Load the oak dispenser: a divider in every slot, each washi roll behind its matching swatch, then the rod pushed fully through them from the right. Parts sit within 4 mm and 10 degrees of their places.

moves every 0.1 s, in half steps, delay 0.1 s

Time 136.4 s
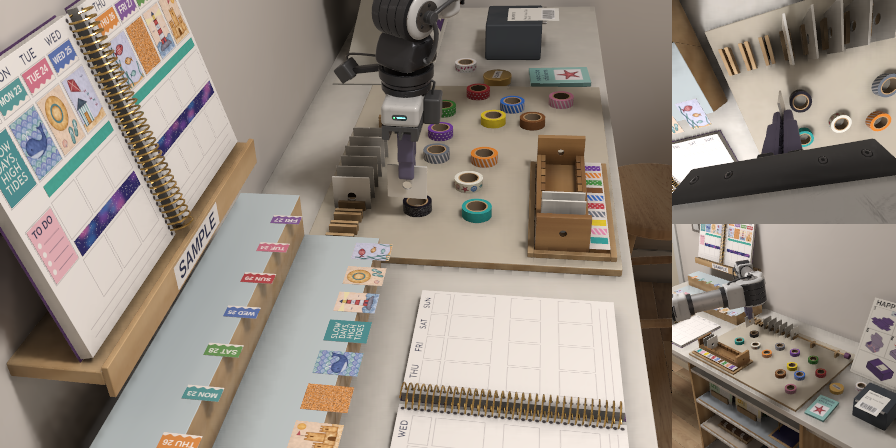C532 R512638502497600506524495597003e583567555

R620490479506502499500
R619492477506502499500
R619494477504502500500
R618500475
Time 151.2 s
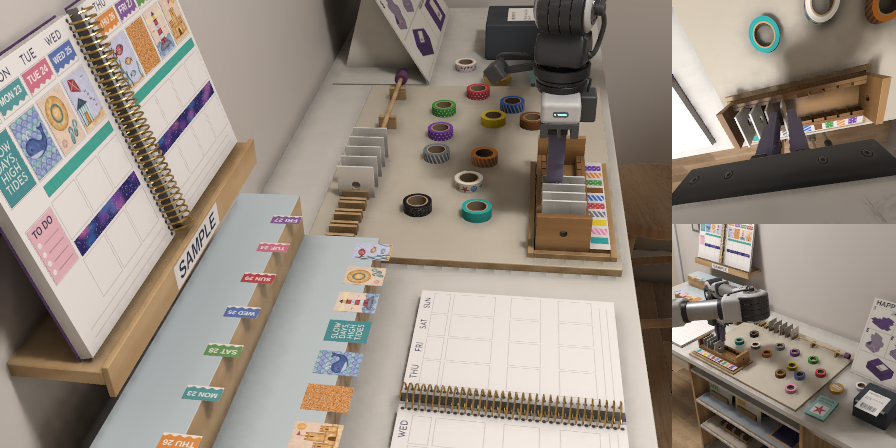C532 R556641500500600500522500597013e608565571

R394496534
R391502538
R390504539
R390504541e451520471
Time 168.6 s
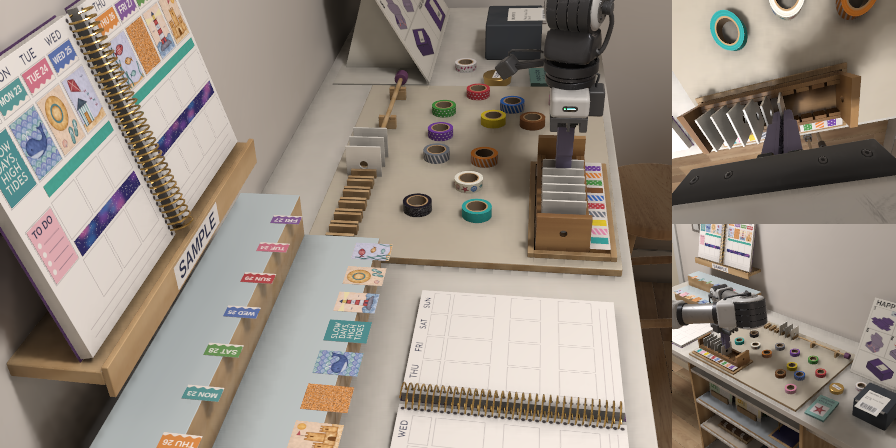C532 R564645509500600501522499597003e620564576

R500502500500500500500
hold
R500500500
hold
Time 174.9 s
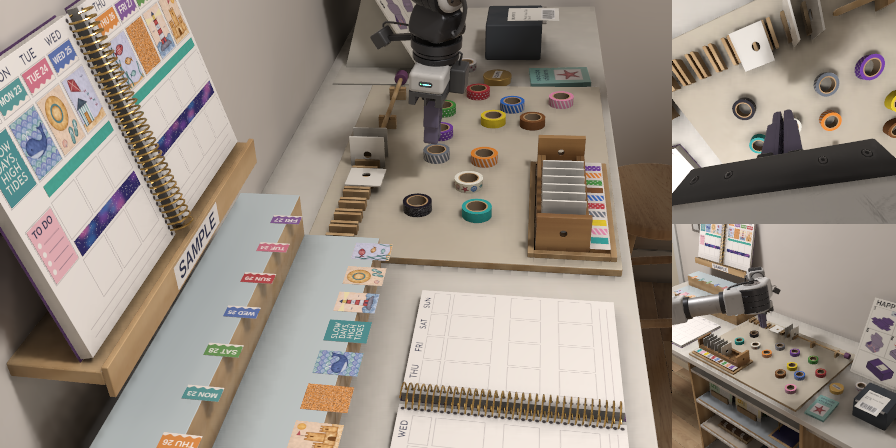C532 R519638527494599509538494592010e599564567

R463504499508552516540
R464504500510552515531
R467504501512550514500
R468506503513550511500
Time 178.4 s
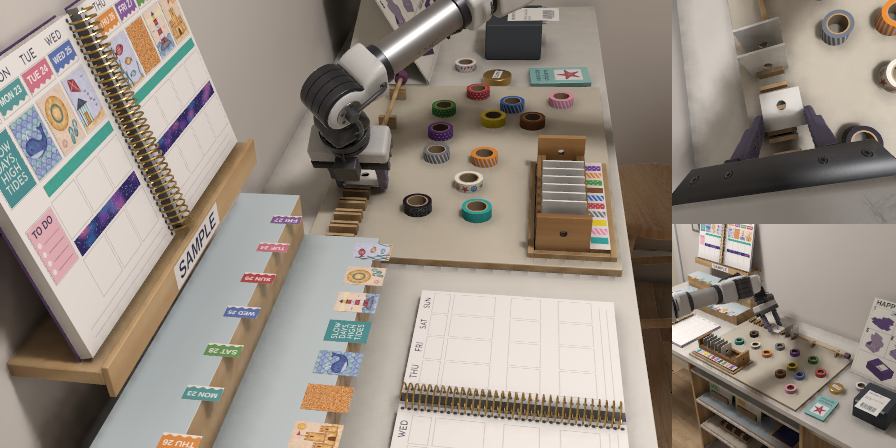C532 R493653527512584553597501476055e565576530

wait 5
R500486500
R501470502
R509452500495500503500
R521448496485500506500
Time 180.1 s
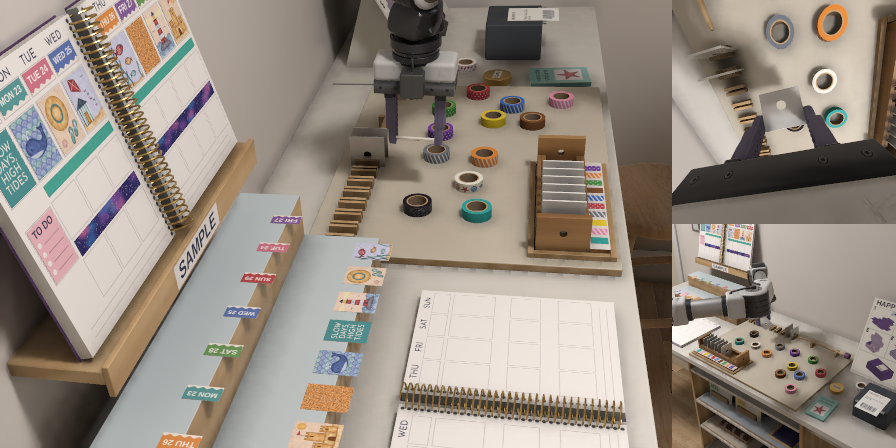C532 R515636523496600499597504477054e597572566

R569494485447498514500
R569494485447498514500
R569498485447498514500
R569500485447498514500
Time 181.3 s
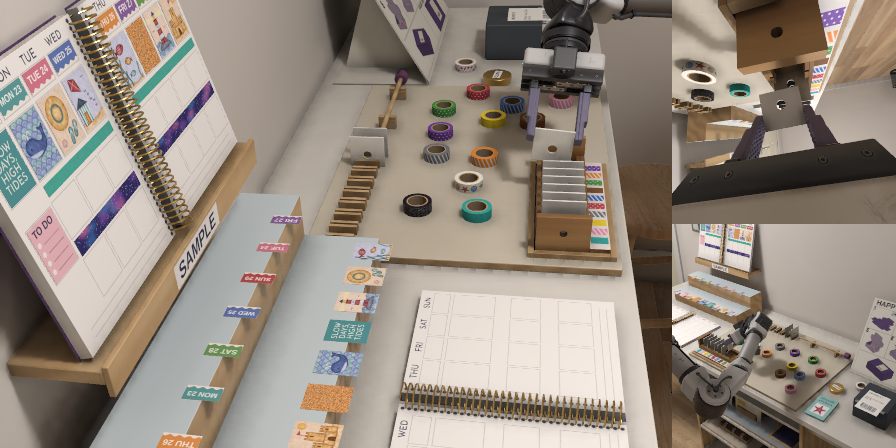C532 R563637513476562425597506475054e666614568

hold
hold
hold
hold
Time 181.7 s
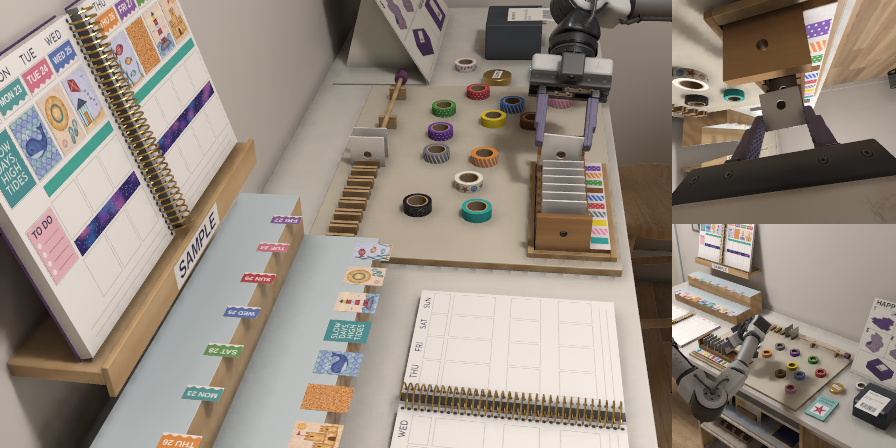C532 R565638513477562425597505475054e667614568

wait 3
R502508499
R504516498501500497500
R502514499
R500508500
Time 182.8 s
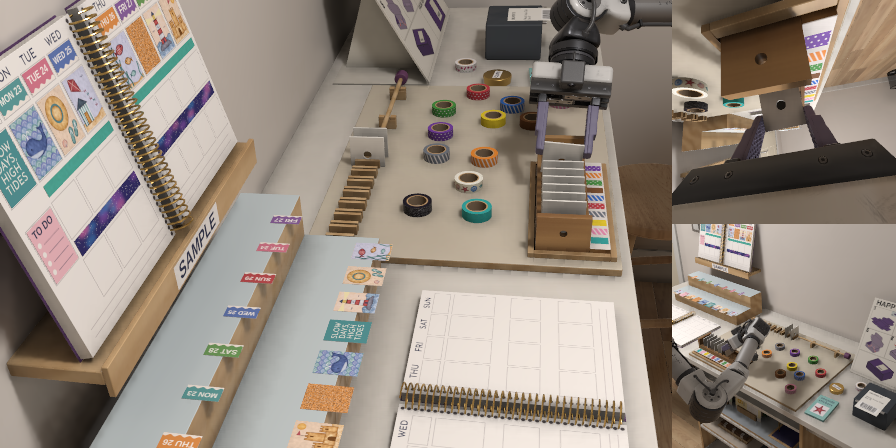C532 R565641513478563425597505475054e667615567

R503504492
R505504497
R504504500498502501500
R502504499497500499500
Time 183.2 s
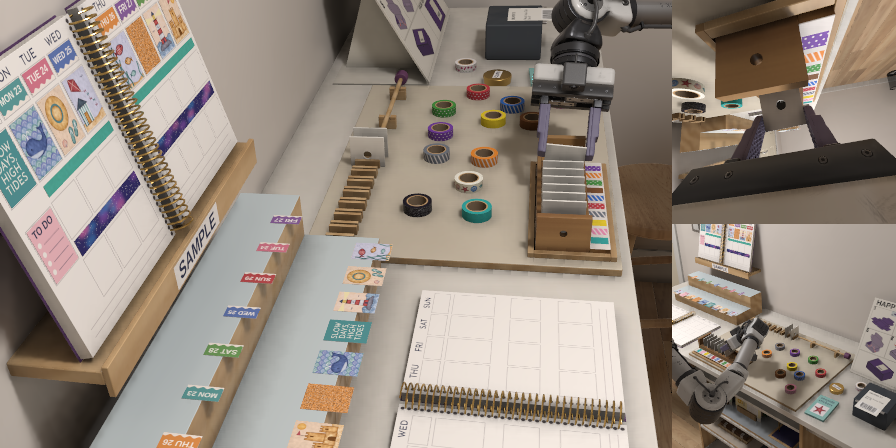C532 R566642512477563426597505475054e668616567

R501504497497492499500
R500502496496486497500
R499504498493492495500
R497506504487500493500
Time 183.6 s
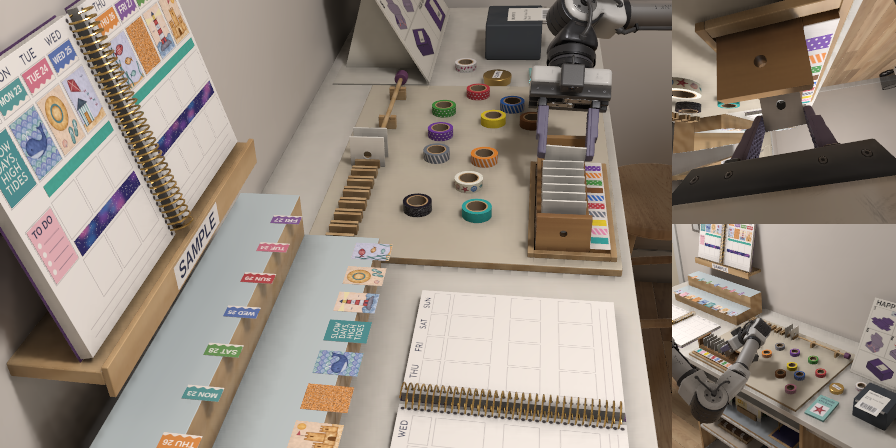C532 R565642512482561423598503480054e666616567

hold
R498502501
R500500500500500500500
hold
R500502500498500501500
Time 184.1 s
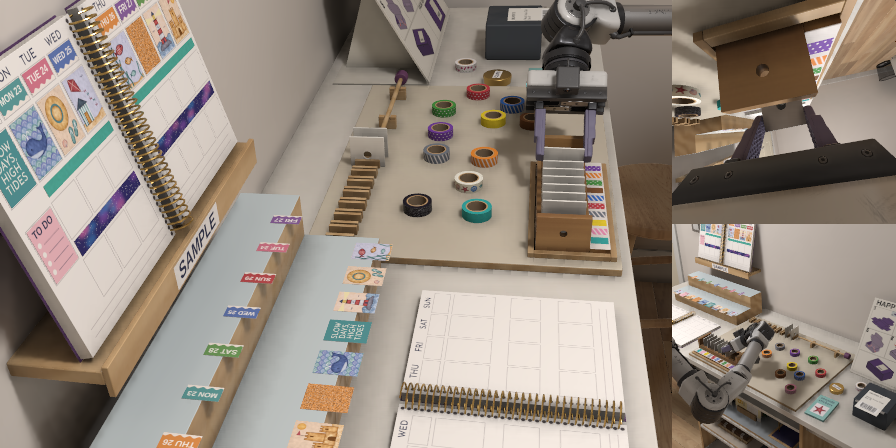C532 R565643513482558420598500479054e665618567

R499506503496502500500
R499510503493502499500
R499512503
R500510500498500501514
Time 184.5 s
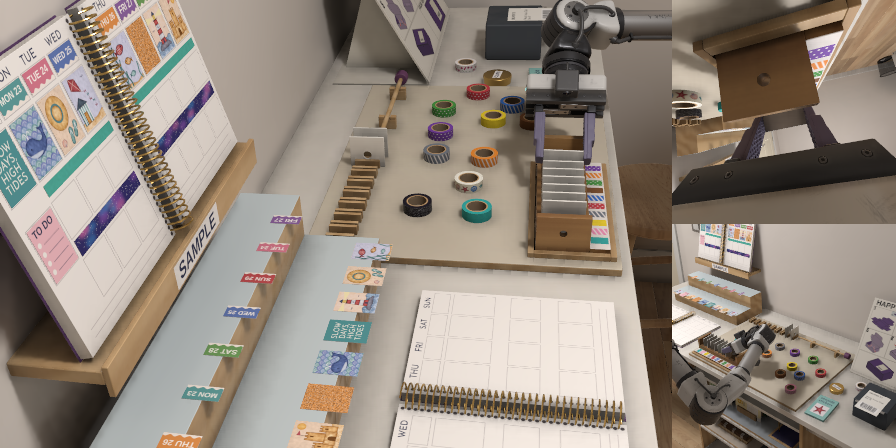C532 R565645513482555418597499478054e666619566

R500506500500500500500
hold
hold
hold
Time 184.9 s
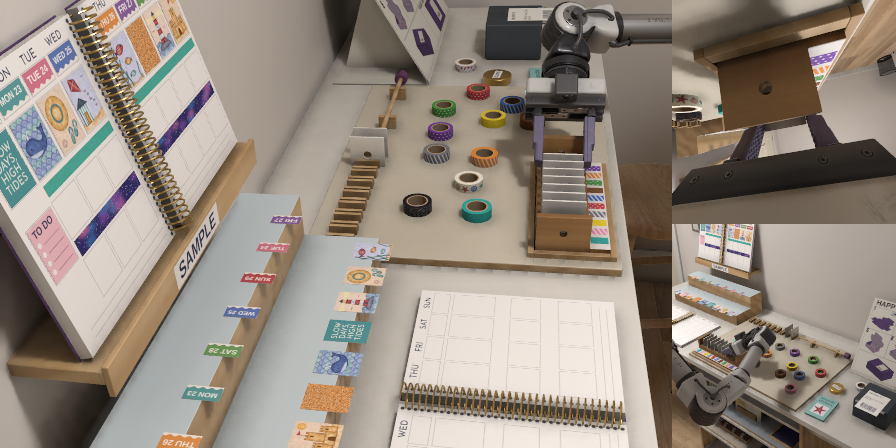C532 R565646513482555418597499478063e666620565

hold
hold
hold
hold
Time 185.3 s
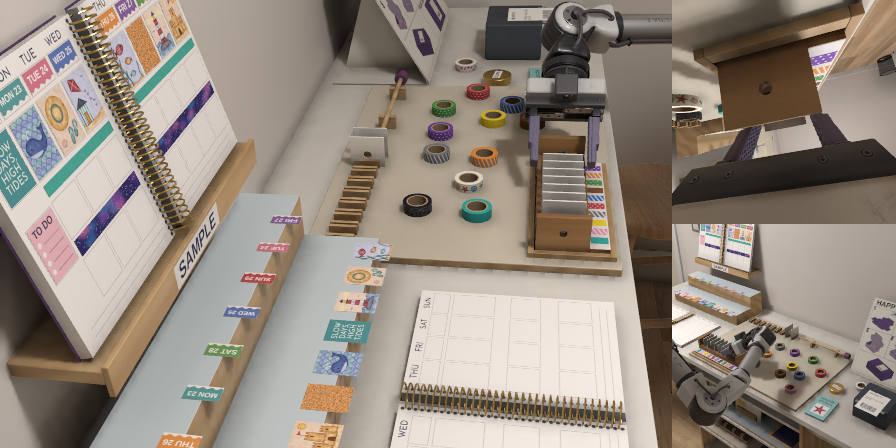C532 R565646513482555418597499478068e666620565

hold
hold
hold
hold
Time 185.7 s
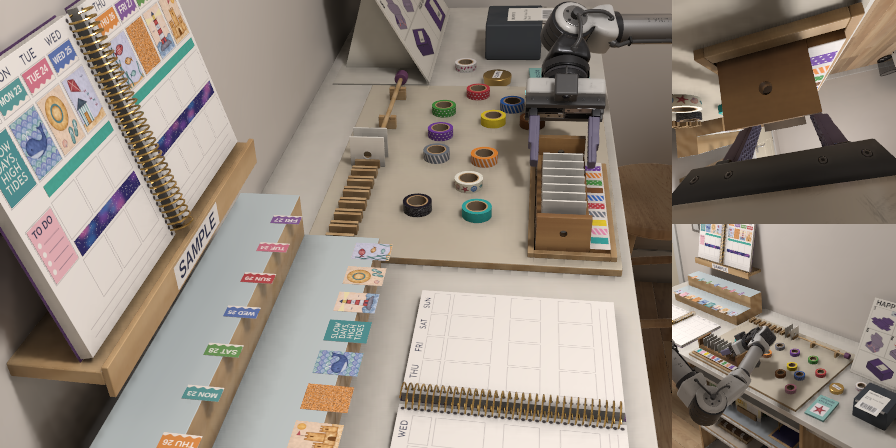C532 R565646513482555418597499478068e666620565

hold
hold
hold
R500470500
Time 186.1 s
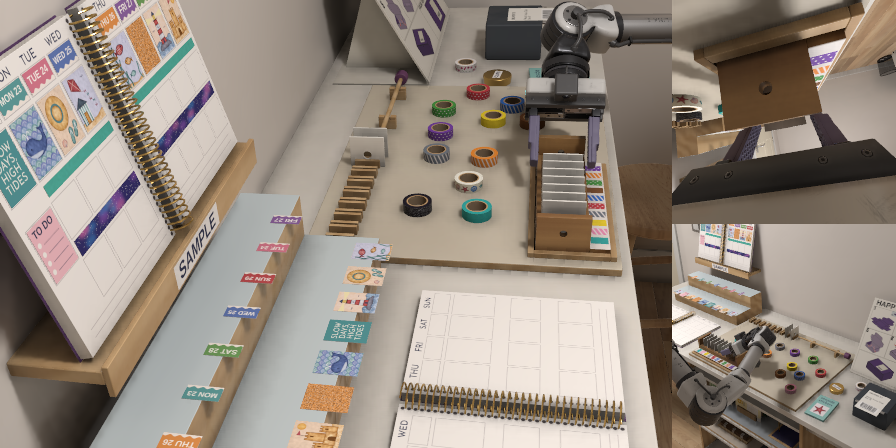C532 R565646513482555418597499478068e666620565

R501444502
R497444504503496501500
R488460506504490500500
R469476514513478500500
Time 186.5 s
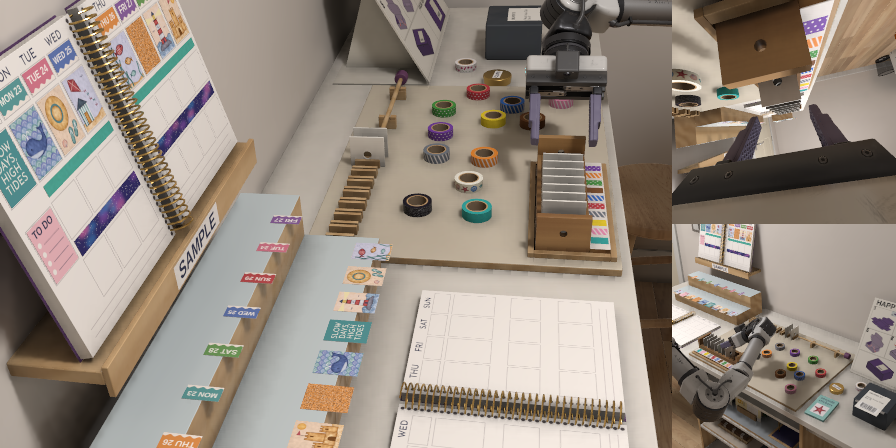C532 R565636513483556419598500480068e665616568

R456488523521466498500
R445494528526460498500
R441498530527458500460
R440502531529458503460
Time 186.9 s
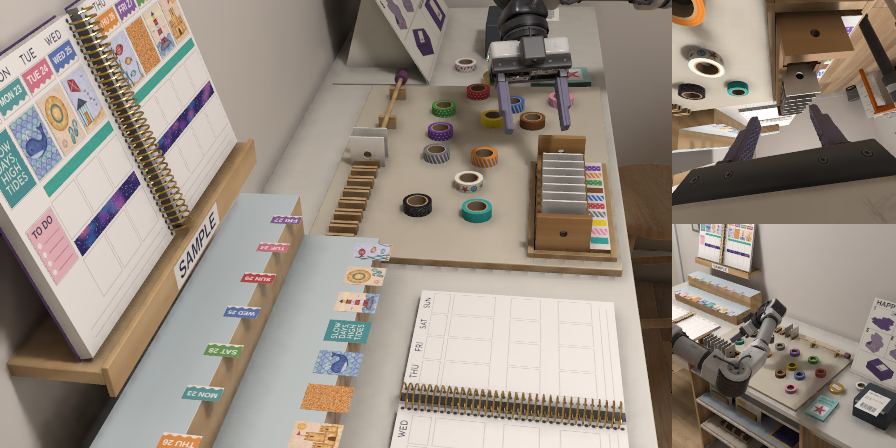C532 R555633518503568426600500504068e645606574

R440504531528458506460
R438506532527458509500
R438506532527456509460
R437506535526456511464
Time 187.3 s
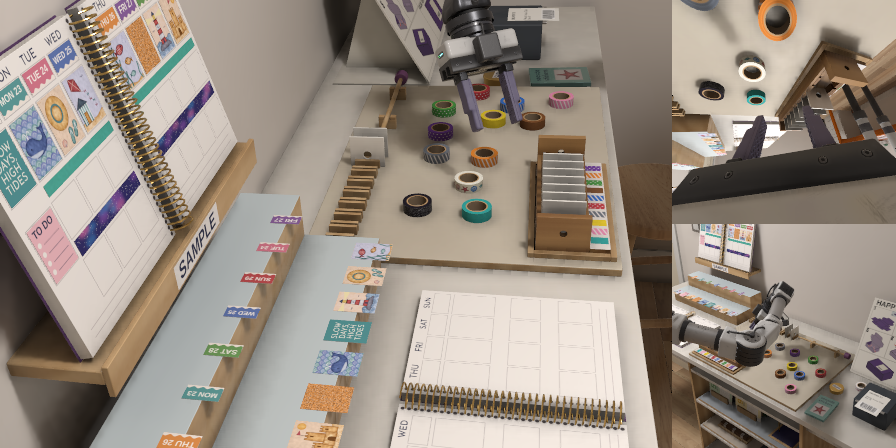C532 R542634525520581445594501535045e622594574

R437508535525458514500
R434510534523458515500
R432512533523458518500
R432512533522458520500
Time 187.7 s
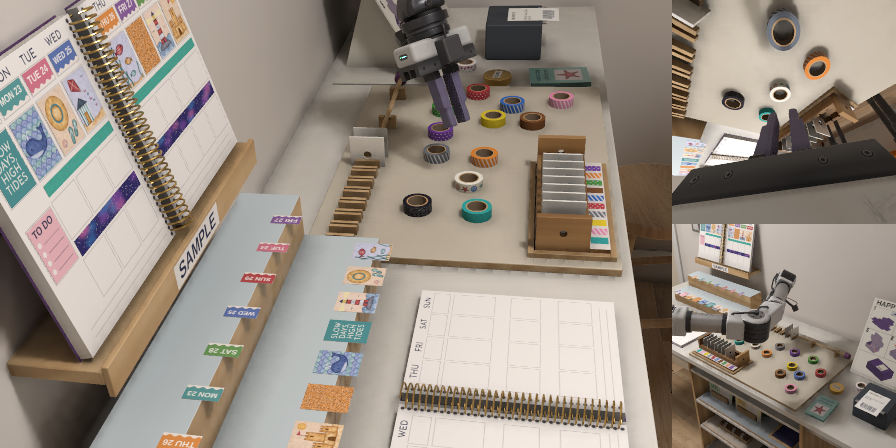C532 R528635532526591467578501562016e604586569

R432512535522458520500
R430512534518456522500
R427512533516456523500
R427510533514458527500
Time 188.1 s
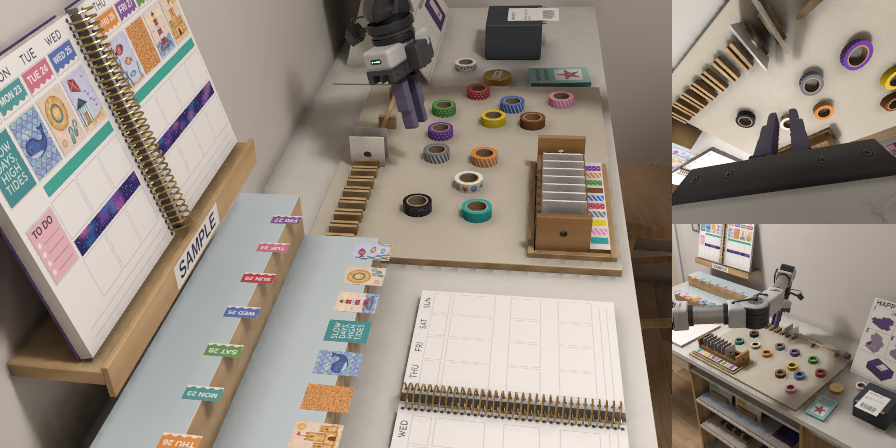C532 R513637539519597487555501584016e592581562

R428510530512458528500
R435512527510462524500
R444514522508468520500
R465514516505480513500
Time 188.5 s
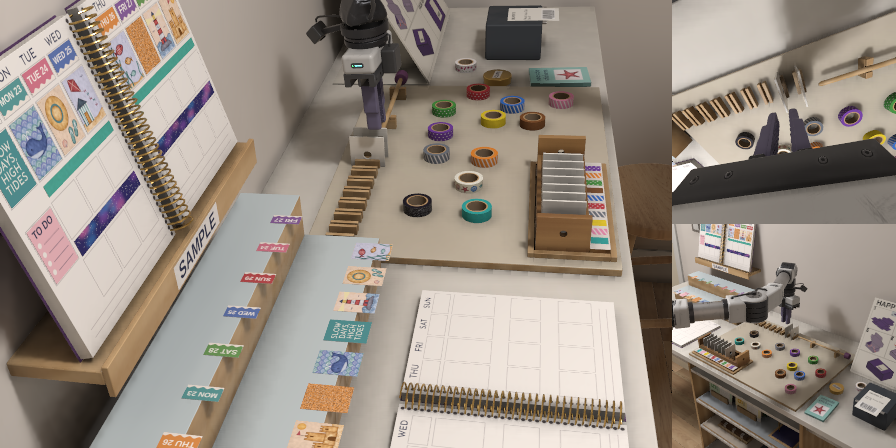C532 R499638544504600498529500596016e587579558

R486514507
R498510501502498504500
R500504500501500502500
hold
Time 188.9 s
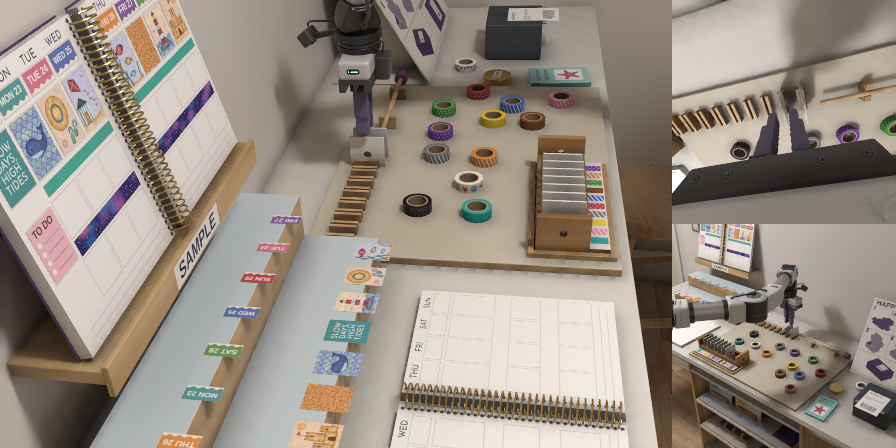C532 R495640546499600501522500598016e586580557

hold
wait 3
R502510499
R502520499
R502530499
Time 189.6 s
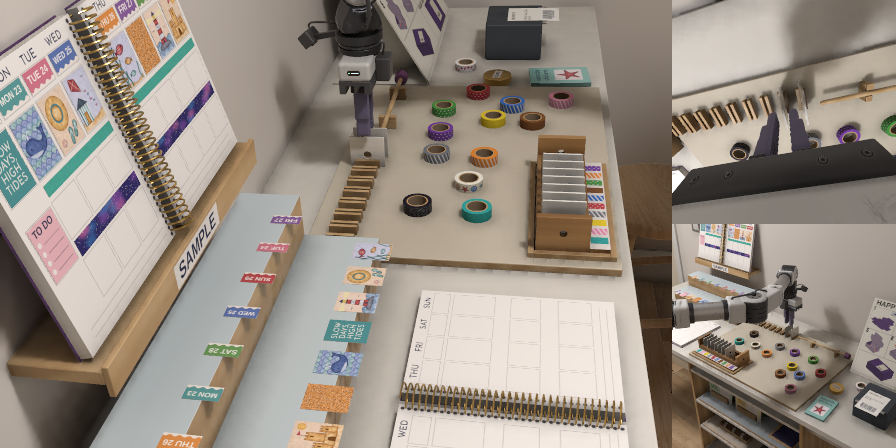C532 R496642546499600500522500597016e586580557

R499532498
R499526498
R500514500
hold
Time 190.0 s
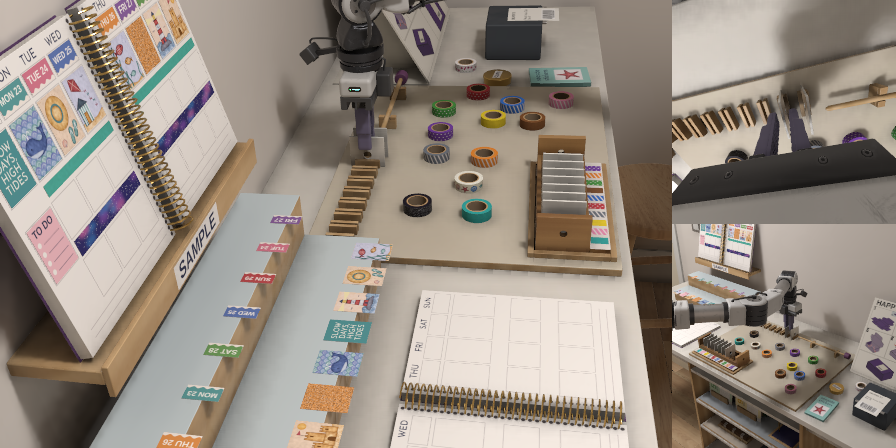C532 R496647545499600500523500597016e586583557

R500502500
R500500500500500500484
R500500500
hold
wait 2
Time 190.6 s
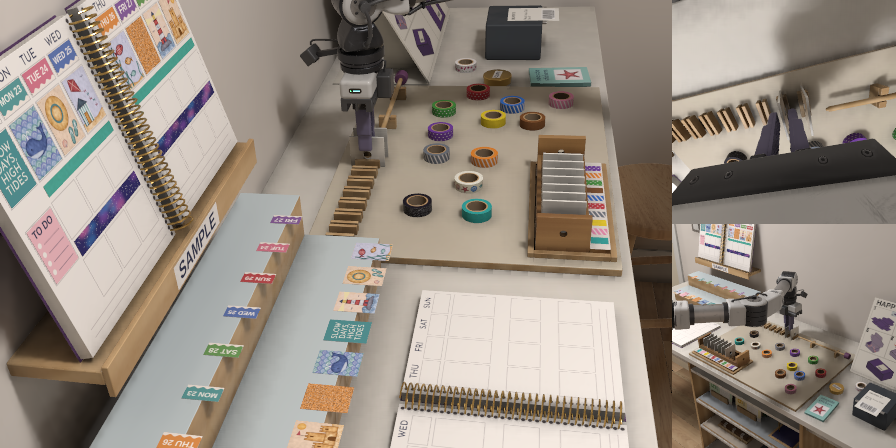C532 R496648546499600500523500597006e586584557

hold
hold
hold
R502484499
R507466496
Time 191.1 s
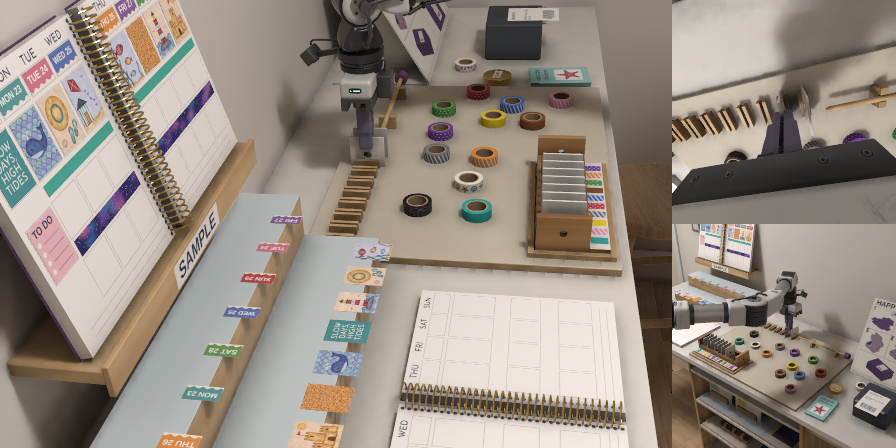C532 R496647546499600500523500597003e586584557

R533458485503500501500
R562464472
R591474462505502502500
R605484455505502502500e575494549
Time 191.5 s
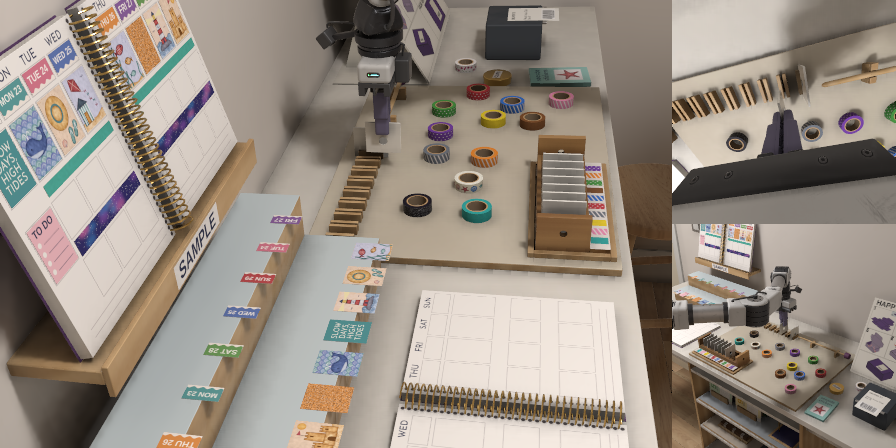C532 R505640542498600502523498597003e591580562

R612488451507502501500e574498543
R612488451504502500500
R612488451504502500500
R613490453506502499500
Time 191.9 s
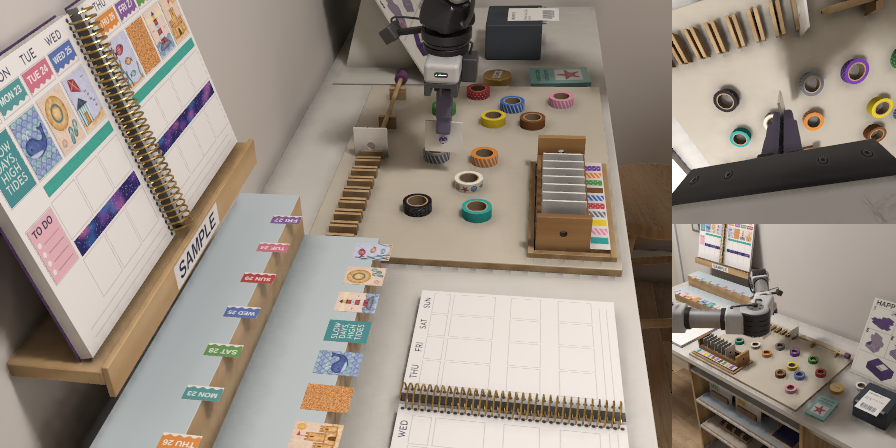C532 R528638532497600507524494597003e607578571

R613492453506502499500
R615494456504502500500e557500518
R616498463502502499500
R609504471
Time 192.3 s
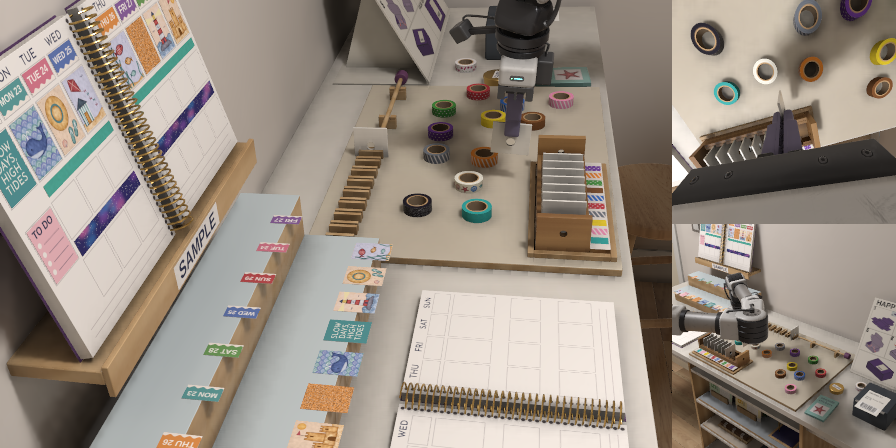C532 R552636523497599512525490596003e619576576

R579512479
R545516488
R520516494
R508514498
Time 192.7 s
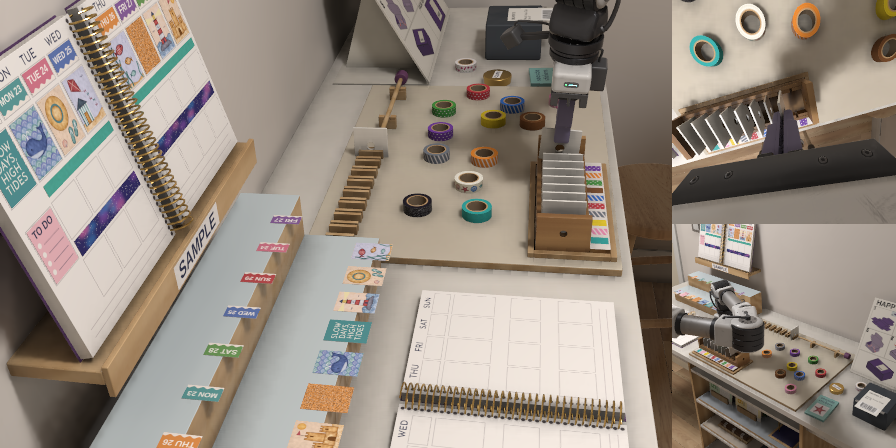C532 R566639519498599511526490596003e629577578

hold
hold
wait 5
R497504499
R497506499
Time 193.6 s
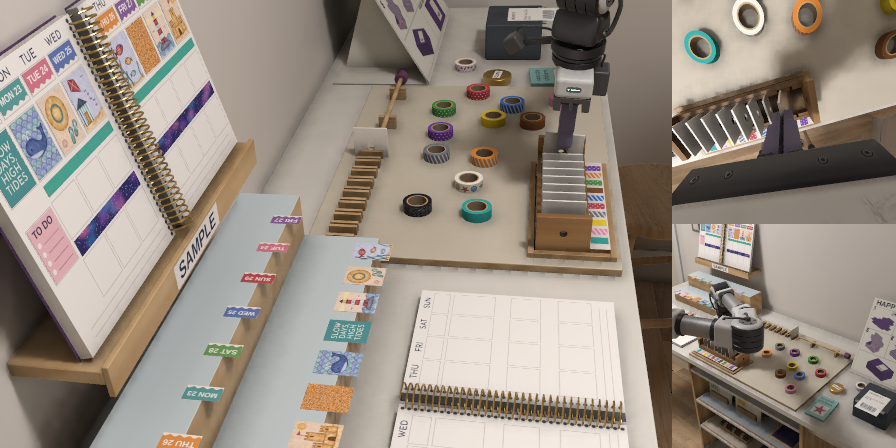C532 R566640519498599511526490596003e629578579

R500508500
R500506500
R500504496
R500504491
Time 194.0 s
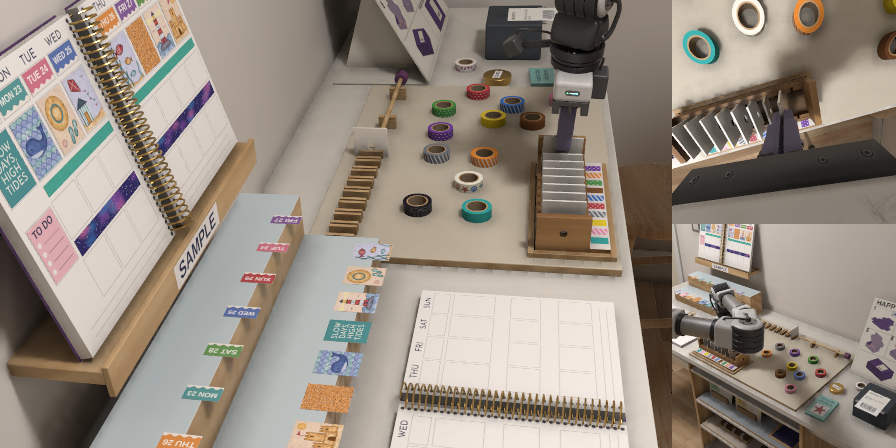C532 R566641519498599511526490596003e629578578

R503504492501500502500
R505504497
R504504500497502499500
R502504499496500500500
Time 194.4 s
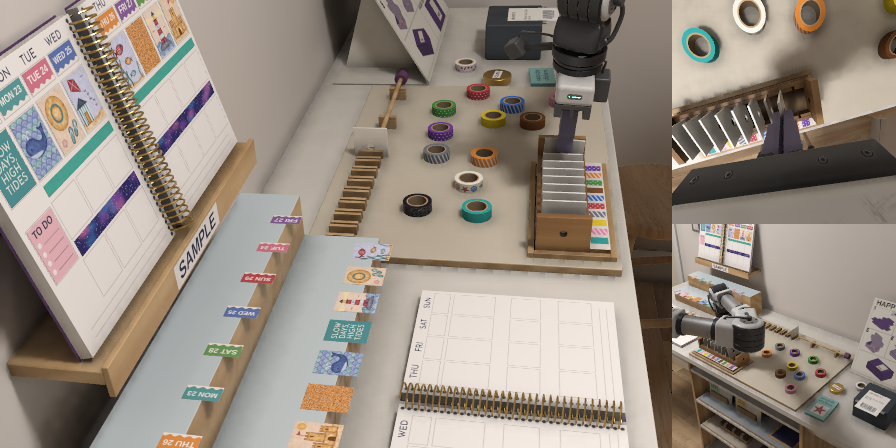C532 R567642518497599513525488596003e628578578

R501504497497494499500
R500504496495488498500
R497506499491492496500
R497508504486500494500
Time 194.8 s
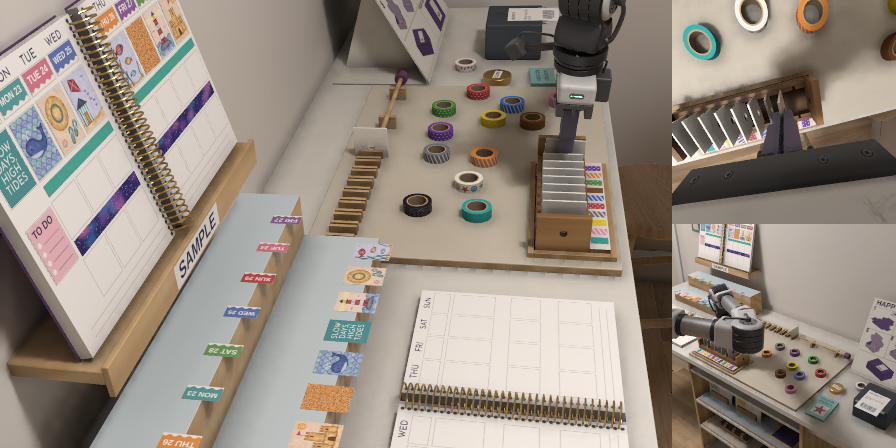C532 R567642518497599511522490597003e629579579

hold
R498502501495500498500
hold
R499500498
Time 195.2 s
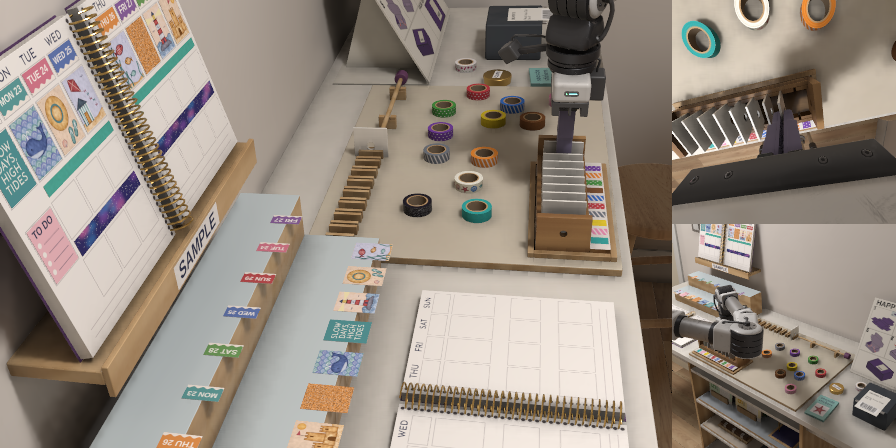C532 R566643519500600504522496598003e632580579

hold
R500506500496500500500e509516500
R499510503491502500500
R498512501
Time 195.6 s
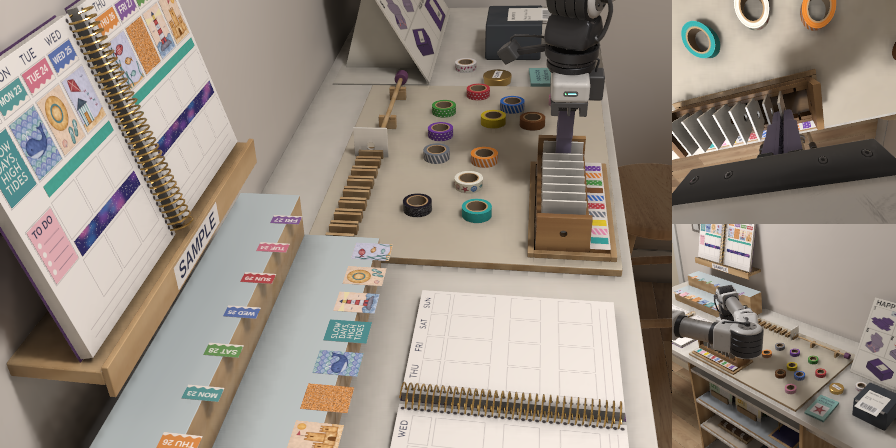C532 R566644519500600503522497598003e632581579

R500508500498500501510
hold
R500502500
hold
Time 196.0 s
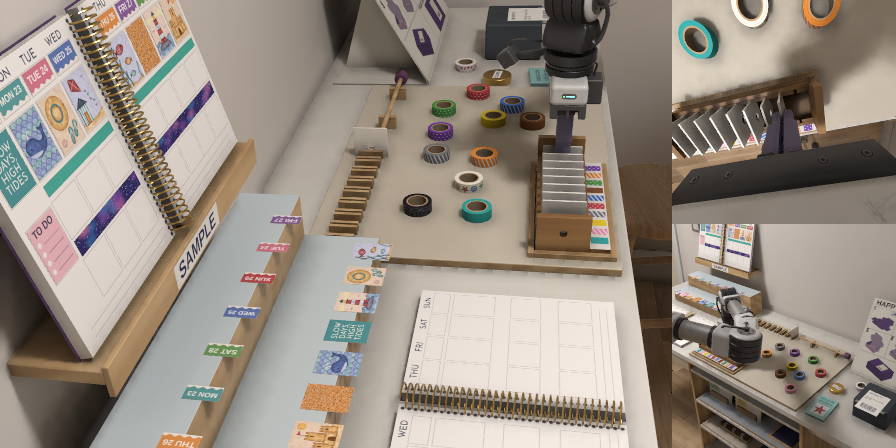C532 R566645519500600501522499598003e634584579

hold
hold
hold
hold
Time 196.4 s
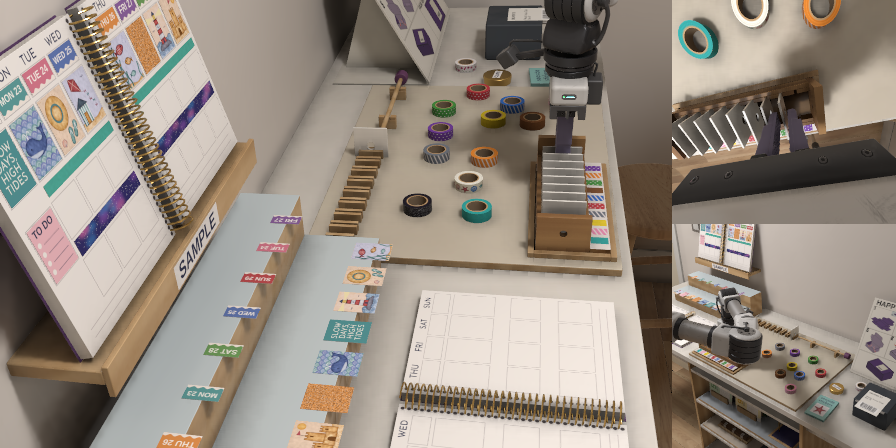C532 R566645519500600501522499598013e634584579

hold
R492486502
R478472505
R447468516
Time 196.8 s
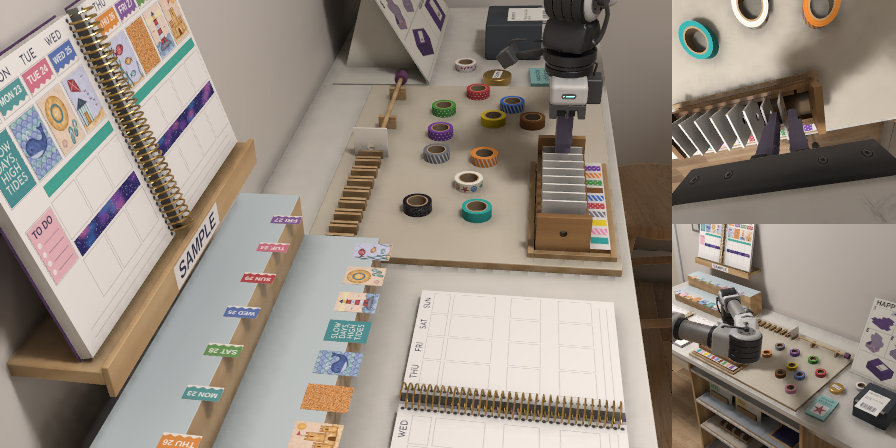C532 R566645519500600500522500598013e634583579

R421474525500500500503
R404486541
R398496551e443498486
R396500556e442504483
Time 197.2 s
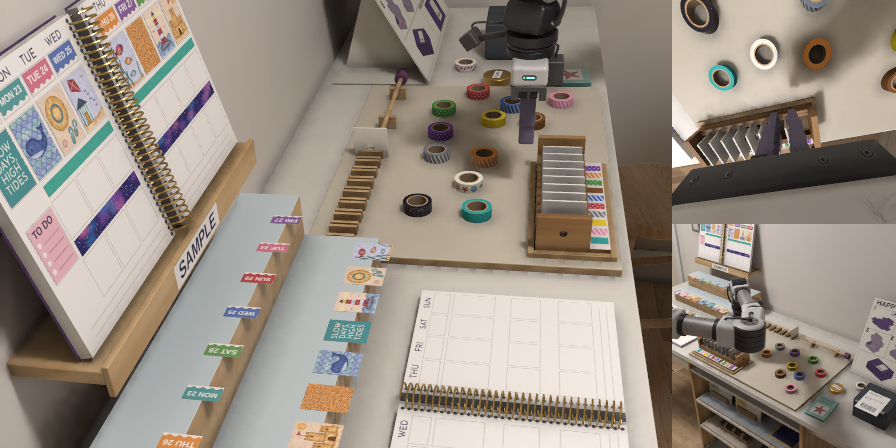C532 R551639524500600500522500598015e624580577

R397502558e441500481
R395504559e436498477
R395504559e434500473
R395504559e432502468
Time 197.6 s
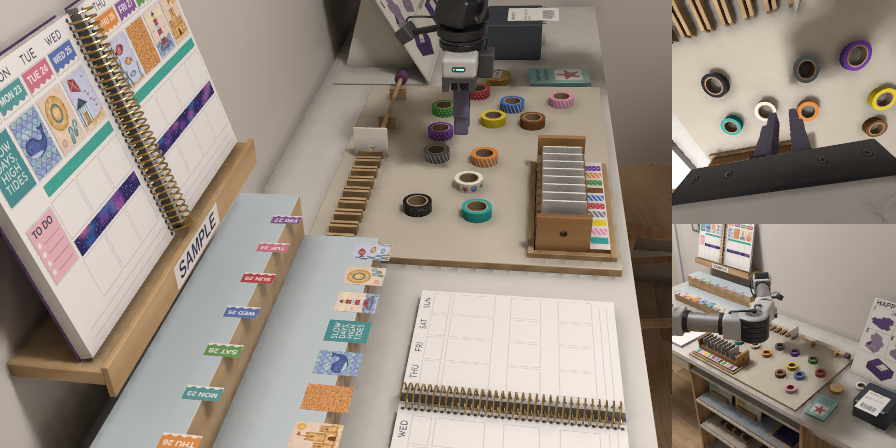C532 R529639536500600500522500598016e612580573

R398506559
R399512557
R406516553
R434516538
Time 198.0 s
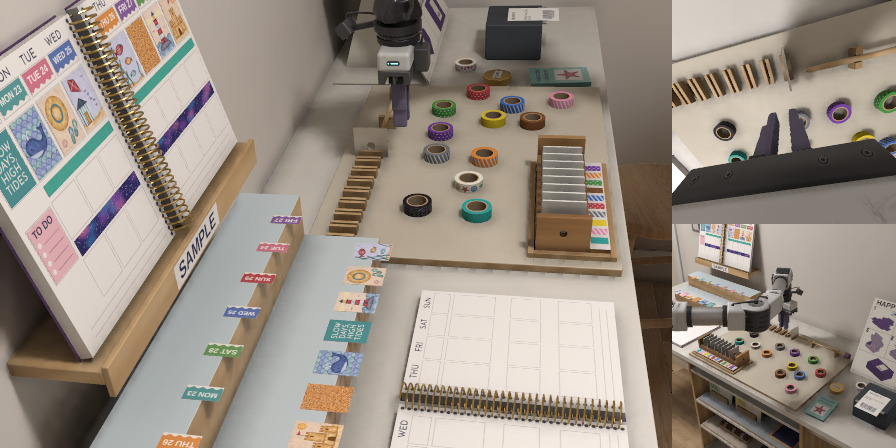C532 R507639548499600500522500598016e597580565

R465512523
R485508510502500499500
hold
hold
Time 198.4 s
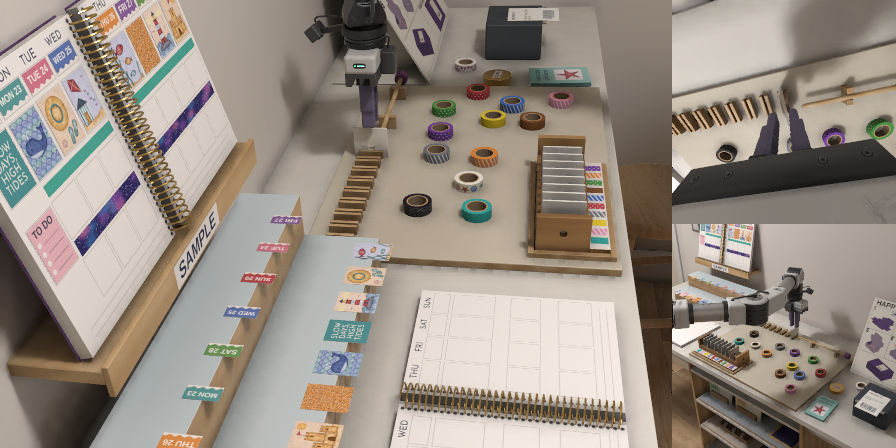C532 R498641553499600500522500597016e588580559

hold
hold
R500508500
R500518500
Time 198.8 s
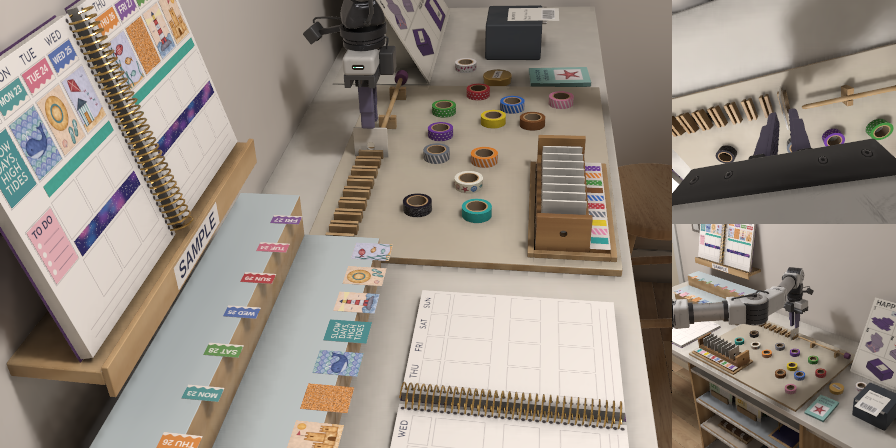C532 R497642553500600501522500598016e588580559

R500524500
R500524500501500502500
R500520500
R500512500
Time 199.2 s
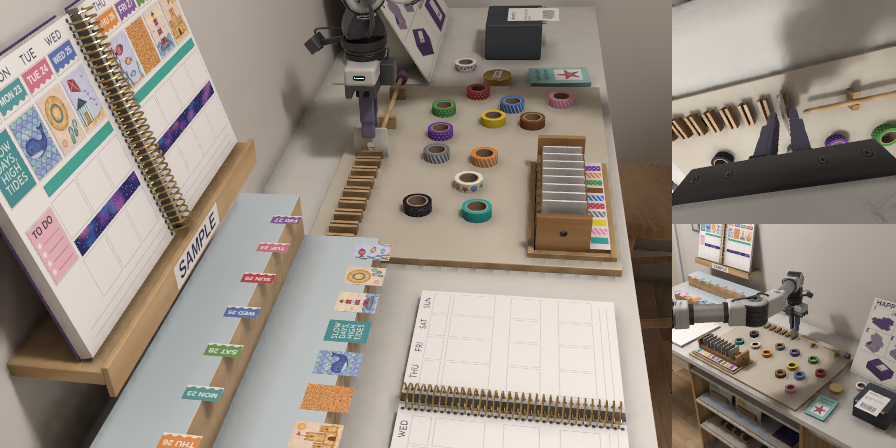C532 R497646553499600501522499598016e588582559

hold
hold
R500500500500500500485
hold
hold
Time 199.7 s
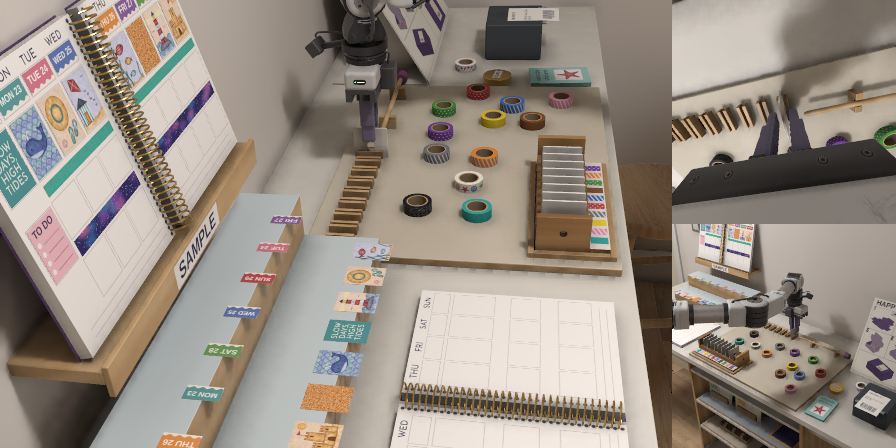C532 R497647553499600501522499597016e588583559

hold
hold
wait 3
R502484499
R508466498
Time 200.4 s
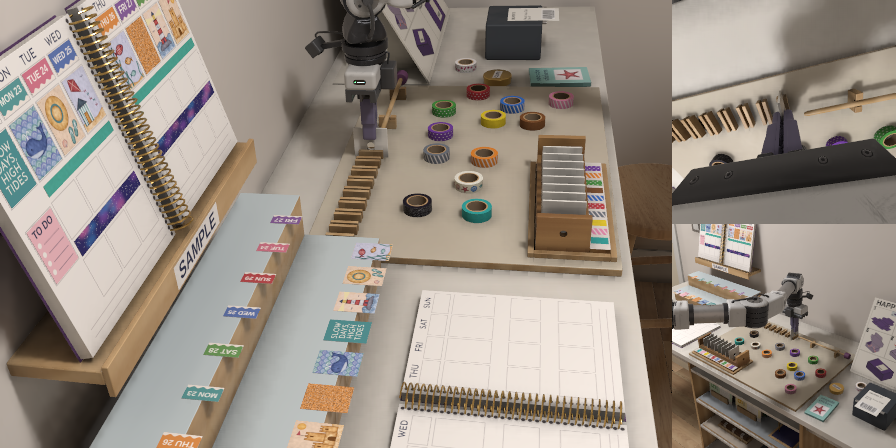C532 R497647553499600501522499597003e588583559

R533458485501502502500
R563464470503502501500
R588474457505502502500
R602484449505502502500
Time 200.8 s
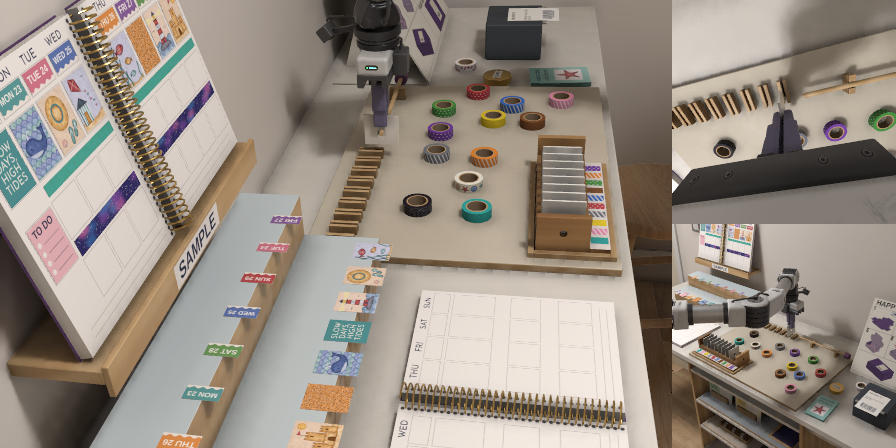C532 R504640550498600502523498597003e595579564

R609488446504502500500e577496541
R611488445506502499500e571500533
R611488445506502499500e563494526
R611488445505502502500e564486523
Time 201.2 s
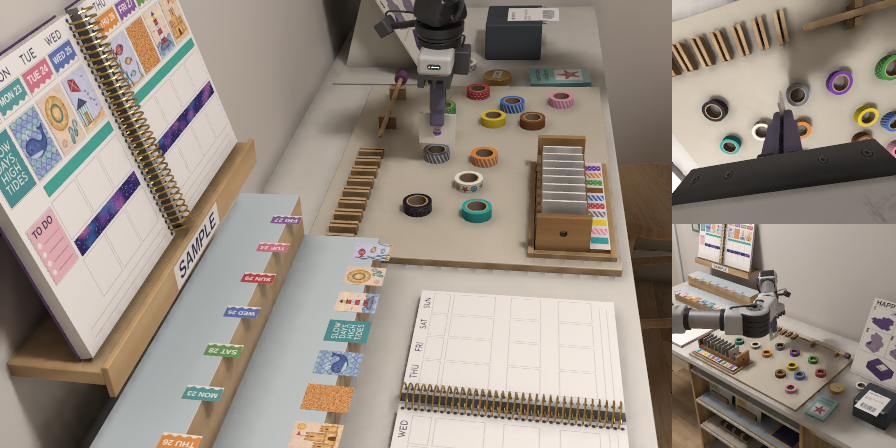C532 R526638540497600507524494597003e610578573

R613492448504502500500e562492520
R613494453504502500500
R615500461
R610506468
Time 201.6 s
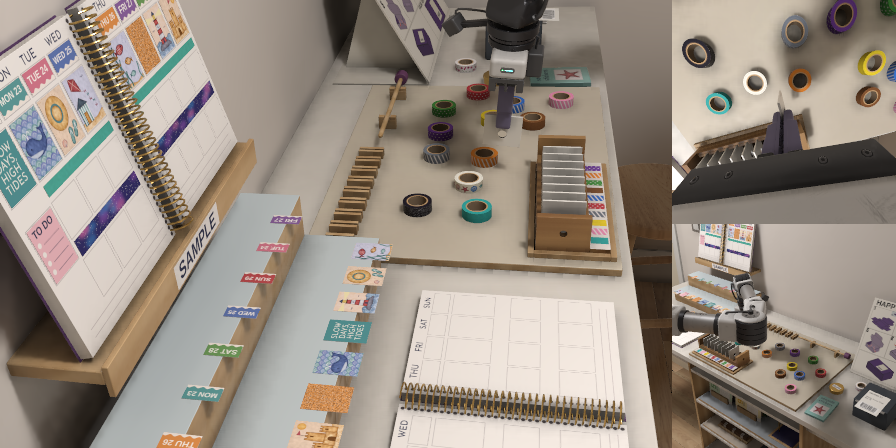C532 R549636529496599511526490596003e624576577

R581510478
R548514489
R521516496
R506512499
